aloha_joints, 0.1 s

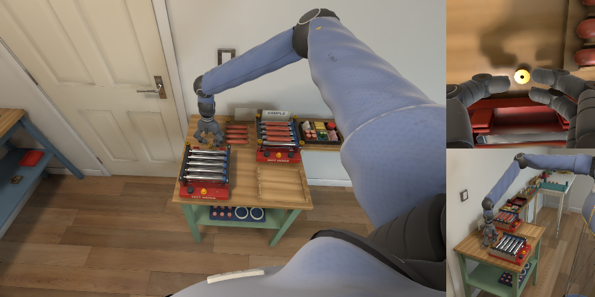R joints 90 26 -126 83 -54 4 -92, 827 -195 30, 0 0 -100, -50 -87 0, 27, tips 0 -26 158, 15 24 159, -15 23 160. Torso joints 877. Base. Head -19 51. Camera 131 -31 867, 59 -20 -78, -33 -94 0
[1.566, 0.449, -2.199, 1.443, -0.950, 0.066, -1.604, 0.18, 0.000, -0.026, 0.158, 0.015, 0.024, 0.159, -0.015, 0.023, 0.160, 0.877, 0.000, 0.000, 0.000, -0.333, 0.887]

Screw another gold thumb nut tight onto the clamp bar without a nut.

[1.552, 0.445, -2.200, 1.432, -0.940, 0.060, -1.608, 0.18, 0.000, -0.026, 0.158, 0.015, 0.024, 0.159, -0.015, 0.024, 0.160, 0.877, 0.000, 0.000, 0.000, -0.333, 0.886]
